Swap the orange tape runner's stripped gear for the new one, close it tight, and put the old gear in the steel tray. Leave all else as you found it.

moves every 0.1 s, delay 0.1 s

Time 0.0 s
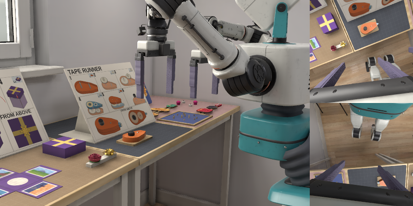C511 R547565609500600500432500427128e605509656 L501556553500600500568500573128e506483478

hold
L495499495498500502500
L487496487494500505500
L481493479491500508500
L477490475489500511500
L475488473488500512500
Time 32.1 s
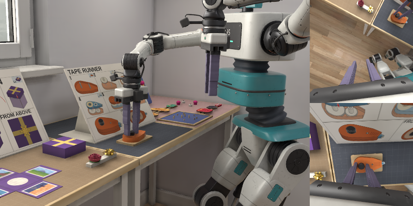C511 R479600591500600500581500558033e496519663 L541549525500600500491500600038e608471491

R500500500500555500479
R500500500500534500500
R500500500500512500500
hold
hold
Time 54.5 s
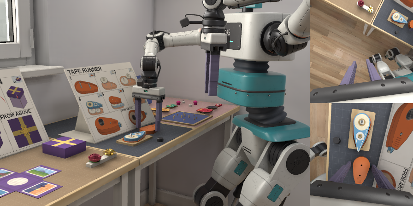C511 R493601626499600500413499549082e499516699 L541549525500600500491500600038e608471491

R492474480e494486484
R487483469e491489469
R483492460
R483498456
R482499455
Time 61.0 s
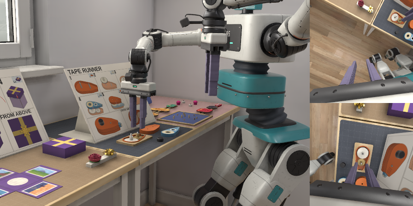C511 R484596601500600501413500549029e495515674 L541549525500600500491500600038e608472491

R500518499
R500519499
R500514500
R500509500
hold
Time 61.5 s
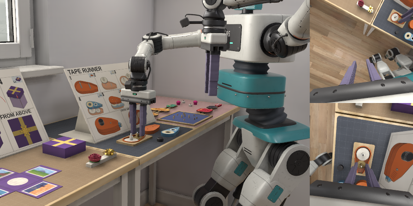C511 R484604601500600501413500549029e495519673 L541549525500600500491500600038e608472491

R500502500
R500501500499500500471
hold
hold
hold
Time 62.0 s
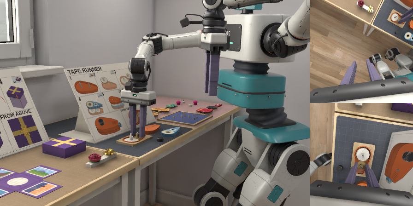C511 R484604601500600500413500549029e495520673 L541549525500600500491500600038e608472491

hold
hold
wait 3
R500488500
R501476499
R504471493e498481494
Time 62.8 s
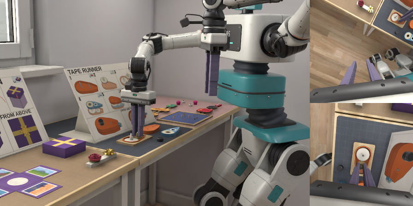C511 R484601601500600500413500549013e495517674 L541549525500600500491500600038e608472491

R509474486e499484487
R517484474
R523496464
R524507463
R520512467
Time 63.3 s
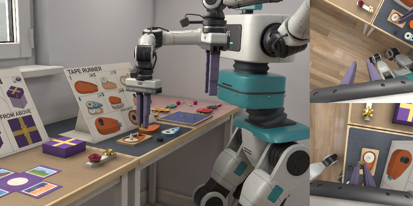C511 R492592588500600500413500549013e496514660 L541549525500600500491500600038e608472491

R512520480
R505525493
R501523499
R500517500
R499509500
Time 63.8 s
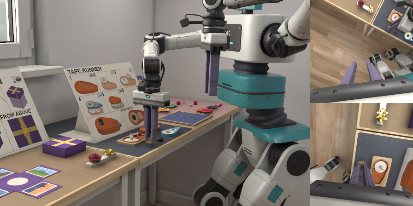C511 R497603581500600500413500549013e498520654 L541549525500600500491500600038e608472491

R500505500
hold
hold
R500501501501500500515
hold
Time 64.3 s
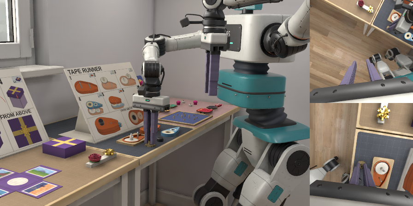C511 R497605581500600500413500549013e498521654 L541549525500600500491500600038e608472491

hold
R500501501500500500500
R500498500
R500486500
R500473501
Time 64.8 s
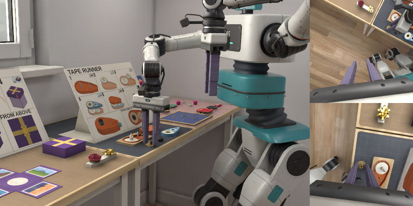C511 R497603581500600500413500549028e498519654 L541549525500600500491500600038e608472491

R501466508500499500500
R502465518500497500500
R503471533500494500500
R504478545500492500500
R505482551501492499500
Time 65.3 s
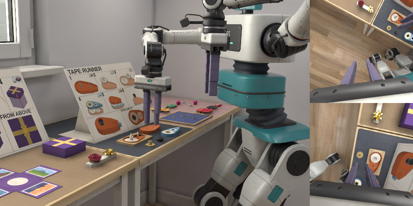C511 R498587594499600499409499542028e495510669 L541549525500600500491500600038e608472491

R506483552501492499500
R506483552501491499500
R506483553501491499500
R506483553501492499500e513490551
R505483553501492500500e518489553
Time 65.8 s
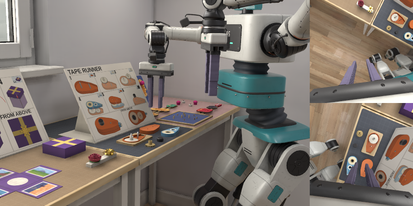C511 R501577623499600499404500528028e498505698 L541549525500600500491500600038e608471491

R505483553501491500500
R506483553501491499500
R505483552501492499500
R505484553501492499500
R504484553501491499500
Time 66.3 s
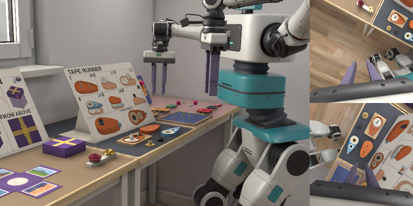C511 R504568651499600499401499512028e515503726 L541549525500600500491500600038e608472491

R502486554501491499500
R498489554501491500500
R494493555501491500500
R490497555501490499500
R486501555501490499500
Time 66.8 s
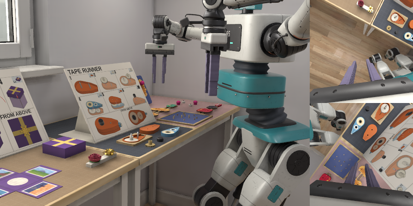C511 R502562681500600499400500494028e540507745 L541549525500600500491500600038e608472491

R482505553501491500500
R480508552502491500500
R479511550501491500500
R479514547501492500500
R479520540501494500500
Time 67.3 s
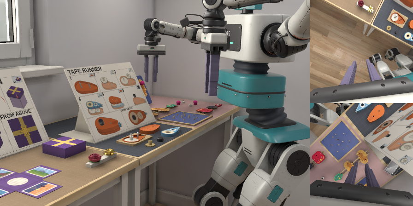C511 R491567708500600499403500478028e553509750 L541549525500600500491500600038e608472491

R479526532501496501500
R480531523501498501500
R482533516
R483534512
R483533510
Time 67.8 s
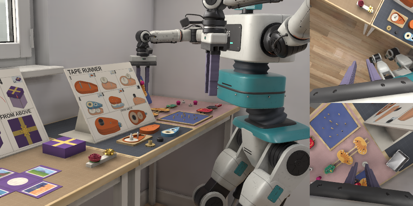C511 R481583720501600500403500474028e550510749 L541549525500600500491500600038e608472491

R485530509
R488525508
R493516505
R497508502
R499502500
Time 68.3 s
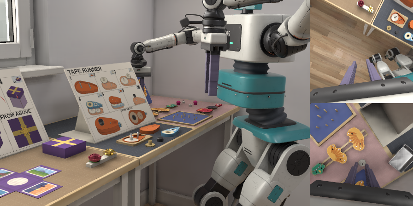C511 R476595723500600500403500474028e545510747 L541549525500600500491500600038e608472491

hold
hold
hold
R498511501
R496522503
R496523502500499500500
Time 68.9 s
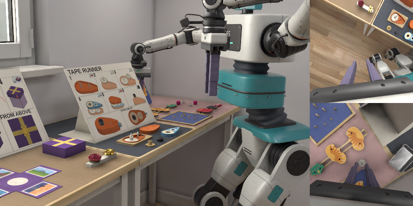C511 R476598723500600500403500474028e544511747 L541549525500600500491500600038e608472491

R498518501
R500511500
R500505500
hold
R500500500
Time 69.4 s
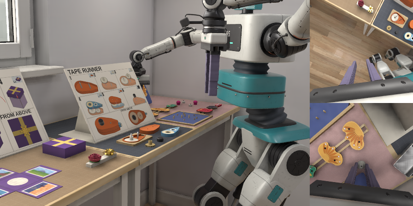C511 R475605724500600500404500473028e542512746 L541549525500600500491500600038e608472491

R500500500500500500472
hold
hold
hold
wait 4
R501486499
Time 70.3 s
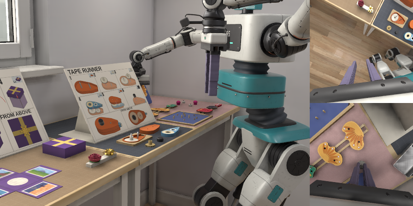C511 R475605724500600500404500473013e542512746 L541549525500600500491500600038e608472491

R503471498
R509460494
R515456490
R519453488
R522453486
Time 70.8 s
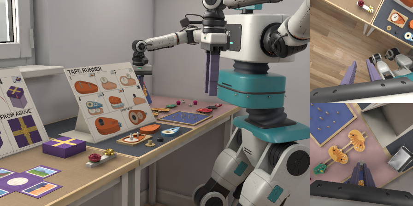C511 R479586721499600500404499473013e550509749 L541549525500600500491500600038e608472491

R524455481500501499500
R524460474500503499500
R523470465500505499500
R523480457499506499500
R522487451499507499500
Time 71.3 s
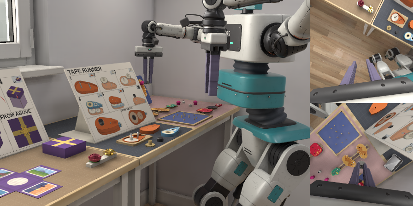C511 R492566706499600501402499478013e552508750 L541549525500600500491500600038e608472491

R521492448499508499500
R518496447499508499500
R515498447499508499500
R510502445499508499500e456495479 Le500500500
R504507445499508500500
